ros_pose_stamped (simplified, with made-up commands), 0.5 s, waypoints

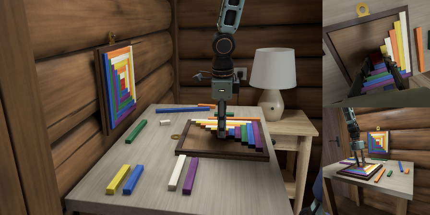R 405 -85 47, 0 -14 -99, 0 -99 14, 46. Base. Camera 375 802 403, 24 -92 -30, -97 -24 -5
pose: {position: {x: 0.4047, y: -0.0850, z: 0.0473}, orientation: {x: 0.998, y: 0.002, z: -0.001, w: 0.069}}
gripper: {position: 0.0461}
base: {forward: 0.0000, left: 0.0000, turn_left: 0.000}

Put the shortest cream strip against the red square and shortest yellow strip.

pose: {position: {x: 0.4355, y: -0.1021, z: 0.0643}, orientation: {x: 0.998, y: 0.035, z: -0.001, w: 0.059}}
base: {forward: -0.0001, left: -0.0001, turn_left: 0.000}
